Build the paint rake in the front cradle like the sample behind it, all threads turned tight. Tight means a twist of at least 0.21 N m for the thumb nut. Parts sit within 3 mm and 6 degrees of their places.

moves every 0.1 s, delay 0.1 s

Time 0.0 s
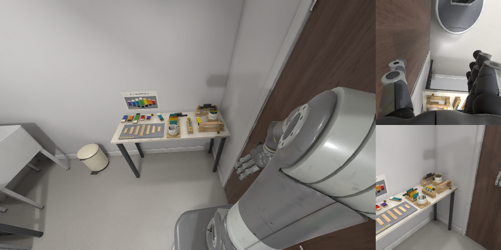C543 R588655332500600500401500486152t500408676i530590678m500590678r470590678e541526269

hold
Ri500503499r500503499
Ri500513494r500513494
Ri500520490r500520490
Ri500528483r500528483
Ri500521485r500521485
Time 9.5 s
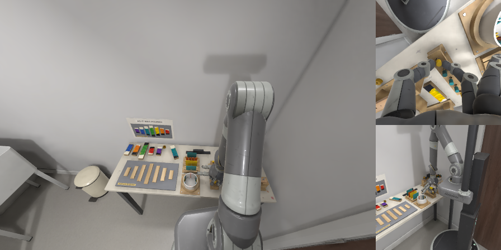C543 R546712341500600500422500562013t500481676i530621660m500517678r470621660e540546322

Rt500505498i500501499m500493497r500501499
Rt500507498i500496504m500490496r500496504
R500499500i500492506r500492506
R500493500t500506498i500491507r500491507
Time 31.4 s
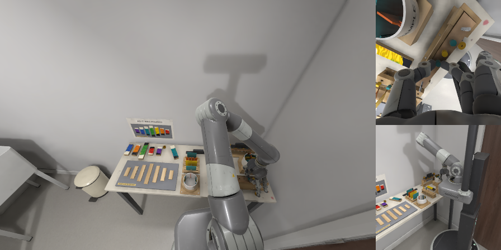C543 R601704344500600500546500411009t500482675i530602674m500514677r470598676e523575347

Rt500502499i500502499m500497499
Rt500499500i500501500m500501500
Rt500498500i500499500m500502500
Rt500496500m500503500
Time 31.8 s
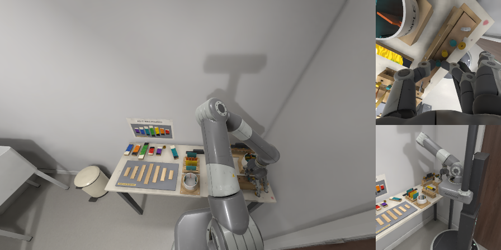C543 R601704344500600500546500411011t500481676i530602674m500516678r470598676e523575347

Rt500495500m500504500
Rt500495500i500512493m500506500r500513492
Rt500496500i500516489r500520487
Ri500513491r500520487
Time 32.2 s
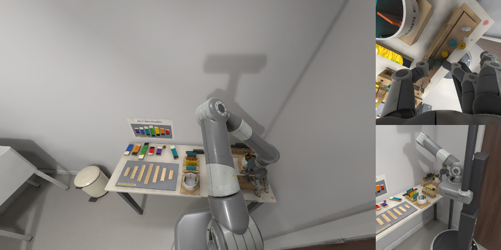C543 R601704344500600500546500411022t500476676i530611668m500522678r470608670e523575347

Rm500502500r500514489
R500498500i500512490r500508493
R500491500r500505495
R498482501r500504497
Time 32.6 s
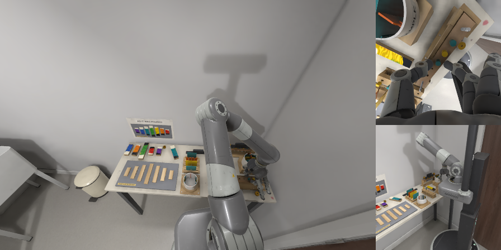C543 R601703344500600500546500411025t500475676i530618663m500523678r470622659e522575347

R488474506500495500500
R477472511500490500500i500505496
R464480517500485500500
R456490522499482500500i500503497e463489479
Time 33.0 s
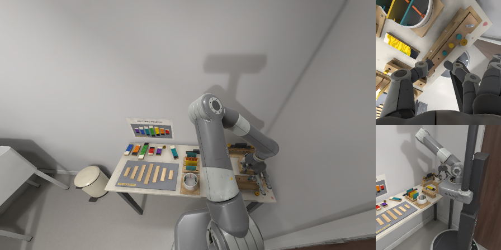C543 R594692348500600501555500416025t500475676i530623659m500524678r470625657e515567341

R453496525499479500500e465493480
R452499525500477501500e470493480
R452500524500477501500e474493481
R453502524500477500500
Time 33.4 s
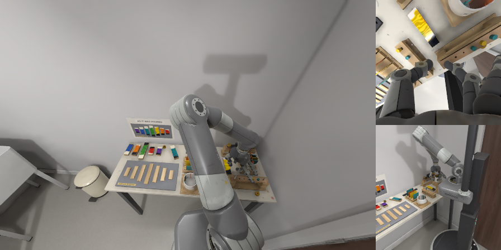C543 R573690358500600500579500439025t500475676i530625657m500524678r470625657e500562331

R453508524500478500500
R456515523500479501500
R466527518500482501500
R478536512500486501500
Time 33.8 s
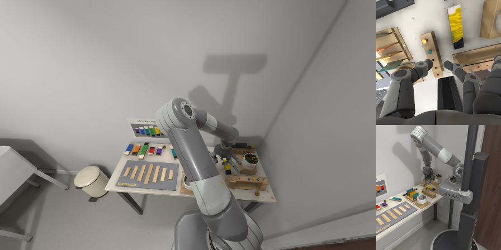C543 R553695368501600500595499469026t500475676i530625657m500524678r470625657e491562325

R490534505501491501500
R497527501501495500500
R501519499
R501514500
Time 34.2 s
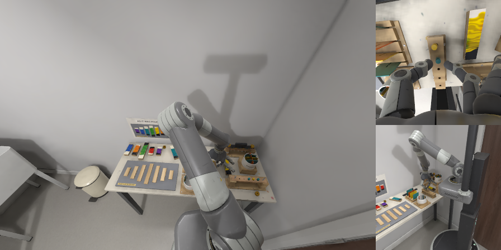C543 R549710370501600499598499481026t500475676i530625657m500524678r470625657e490571332

R500508500
hold
hold
hold
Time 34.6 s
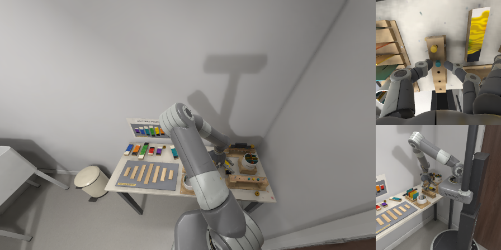C543 R549712370501600500598499481026t500475676i530625657m500524678r470625657e491572333

Rt500504500m500496500
Rt500507500m500493500
Rt500503500i500498502m500495499r500499501
Rt500502500i500500501m500498500r500500499
Rt500504500m500496500
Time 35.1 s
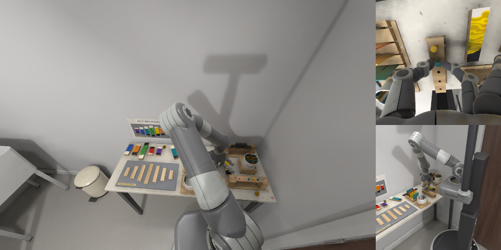C543 R549712370501600500598499480016t500479676i530625657m500518678r470625657e491572333

Rr500501499
Rt500504500m500496500
Rt500501500m500497499
Rt500504498i500498501m500493497r500500499
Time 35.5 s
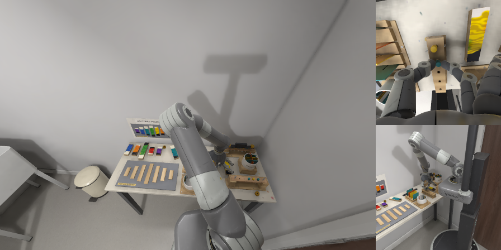C543 R549712370501600500598499480011t500482676i530623658m500516678r470622659e491572333

Rt500506497i500494505m500489495r500495504
R500498500i500491507r500492507
R500492500t500507497i500493505m500489496r500493505e498497496
R500483500t500507498i500495503r500495504e498491491
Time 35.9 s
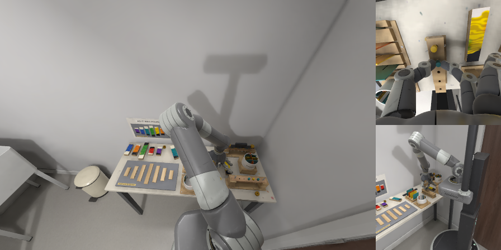C543 R549712370501600500598499480009t500482675i530615665m500515677r470615665e491572333

R501472499i500499501r500495503e498483485
R501462499500501500500i500501499r500494504e498478479
R502454498500506501500e497476475
R506450495500512501500r500495503
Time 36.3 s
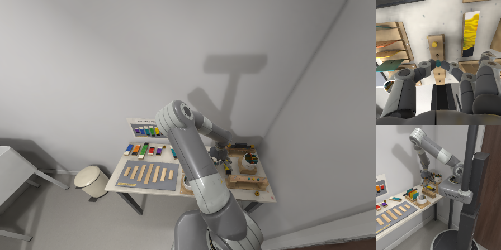C543 R549697370500600501598500479009t500483675i530605672m500515677r470607670e489562323

R518455488499518500500
R531464479499523500500
R540478473499526500500i500505497r500498501
R544490470499528500500
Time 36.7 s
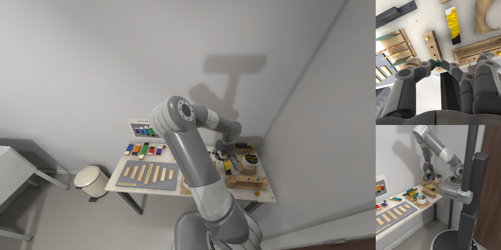C543 R557680365500600501589500455009t500483675i530603674m500515677r470604673e490555317

R546499469499528500500r500498501
R545504469500527500500
R542511471500523500500r500498501
R536517474500518499500
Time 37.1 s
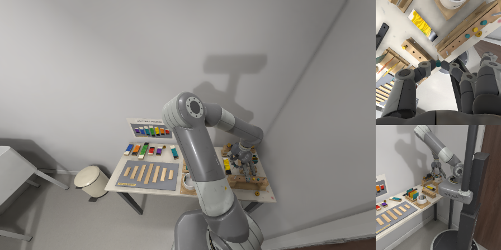C543 R576678351499600500563501422009t500483675i530607671m500515677r470602674e498556323

R523521484499512499500
R509520494499507499500r500498501
R501512498
hold
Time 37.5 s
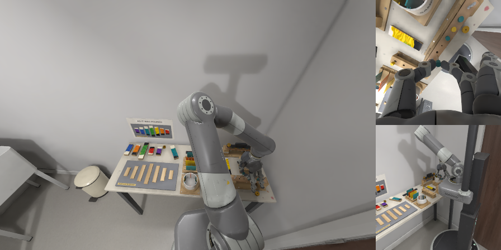C543 R587687344500600500546500411009t500483675i530608670m500515677r470600674e506562333

hold
hold
R500505503
R500510504
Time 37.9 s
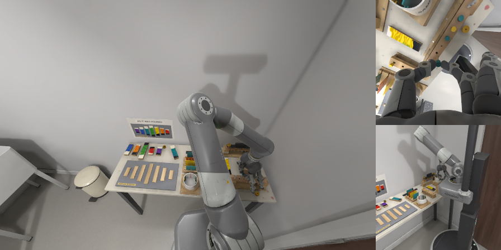C543 R587688344500600500545500411009t500483675i530608670m500515677r470599675e506562334

R500513502
R500514501
R499519500
R499524501e505517514
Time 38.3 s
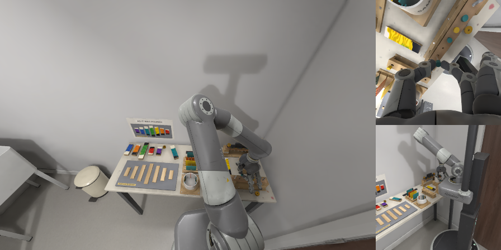C543 R587694345500600500545500411009t500483675i530608670m500515677r470599675e508567338

R500523501e505516513
R500517501e504512509
R500509500e502506504
Re501501501
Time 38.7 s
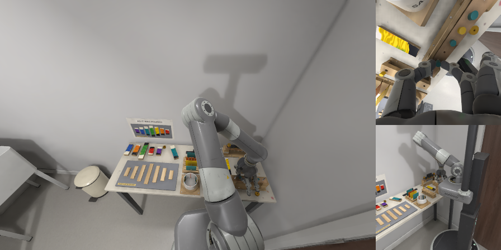C543 R587703345500600500545500411009t500483675i530608670m500515677r470599675e509572342

hold
hold
Rt500505498m500492497r500499500
Rt500502499m500497499
